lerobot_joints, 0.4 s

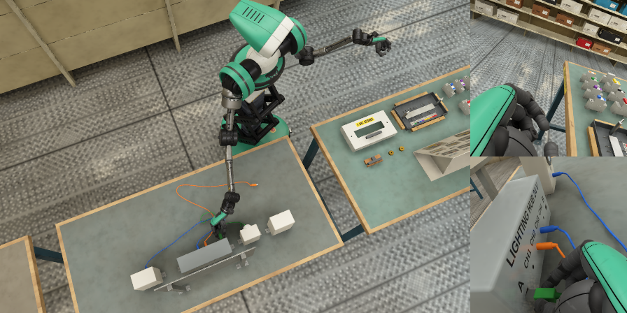R joints 27 32 29 55 -27 -49 118, 475 -773 45, 67 -38 -63, -55 -83 -8, 2, tips 16 36 124, 15 60 126, 7 45 63, -10 43 56, -22 42 51. L joints 10 22 42 120 8 -76 73, 441 591 255, 82 1 -57, 0 -100 -2, 6, tips 18 -32 106, 18 -62 108, 6 -43 74, -10 -40 66, -22 -39 60. Torso joints 324. Base. Camera 755 -925 1948, -27 25 -93, 71 71 -1
{"right_j1.pos": 27.1, "right_j2.pos": 32.3, "right_j3.pos": 28.9, "right_j4.pos": 55.0, "right_j5.pos": -26.7, "right_j6.pos": -49.1, "right_j7.pos": 117.7, "right_grip.pos": 2, "right_thumb_x.pos": 15.9, "right_thumb_y.pos": 36.1, "right_thumb_z.pos": 124.1, "right_index_x.pos": 15.4, "right_index_y.pos": 60.5, "right_index_z.pos": 125.6, "right_middle_x.pos": 6.8, "right_middle_y.pos": 45.0, "right_middle_z.pos": 62.8, "right_ring_x.pos": -9.8, "right_ring_y.pos": 43.1, "right_ring_z.pos": 55.7, "right_little_x.pos": -21.7, "right_little_y.pos": 41.6, "right_little_z.pos": 51.2, "left_j1.pos": 9.8, "left_j2.pos": 21.7, "left_j3.pos": 42.4, "left_j4.pos": 119.6, "left_j5.pos": 7.7, "left_j6.pos": -75.6, "left_j7.pos": 73.0, "left_grip.pos": 7, "left_thumb_x.pos": 18.0, "left_thumb_y.pos": -31.5, "left_thumb_z.pos": 106.1, "left_index_x.pos": 17.8, "left_index_y.pos": -62.4, "left_index_z.pos": 107.8, "left_middle_x.pos": 6.2, "left_middle_y.pos": -43.3, "left_middle_z.pos": 74.2, "left_ring_x.pos": -10.3, "left_ring_y.pos": -40.0, "left_ring_z.pos": 65.8, "left_little_x.pos": -21.6, "left_little_y.pos": -38.7, "left_little_z.pos": 59.7, "t1.pos": 323.6, "forward.pos": 0.0, "left.pos": 0.0, "turn_left.pos": 0.0}

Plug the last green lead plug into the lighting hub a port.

{"right_j1.pos": 27.3, "right_j2.pos": 32.3, "right_j3.pos": 28.8, "right_j4.pos": 54.8, "right_j5.pos": -26.8, "right_j6.pos": -48.9, "right_j7.pos": 117.9, "right_grip.pos": 0, "right_thumb_x.pos": 19.3, "right_thumb_y.pos": 48.1, "right_thumb_z.pos": 120.1, "right_index_x.pos": 17.4, "right_index_y.pos": 45.9, "right_index_z.pos": 120.8, "right_middle_x.pos": 6.7, "right_middle_y.pos": 45.0, "right_middle_z.pos": 62.8, "right_ring_x.pos": -9.9, "right_ring_y.pos": 43.4, "right_ring_z.pos": 55.4, "right_little_x.pos": -21.4, "right_little_y.pos": 41.6, "right_little_z.pos": 51.2, "left_j1.pos": 9.8, "left_j2.pos": 21.7, "left_j3.pos": 42.3, "left_j4.pos": 119.6, "left_j5.pos": 7.5, "left_j6.pos": -75.6, "left_j7.pos": 73.0, "left_grip.pos": 7, "left_thumb_x.pos": 18.0, "left_thumb_y.pos": -31.3, "left_thumb_z.pos": 106.1, "left_index_x.pos": 18.1, "left_index_y.pos": -62.8, "left_index_z.pos": 107.5, "left_middle_x.pos": 6.6, "left_middle_y.pos": -43.7, "left_middle_z.pos": 73.6, "left_ring_x.pos": -10.3, "left_ring_y.pos": -40.1, "left_ring_z.pos": 65.7, "left_little_x.pos": -21.0, "left_little_y.pos": -39.2, "left_little_z.pos": 59.5, "t1.pos": 323.6, "forward.pos": 0.0, "left.pos": 0.0, "turn_left.pos": 0.0}
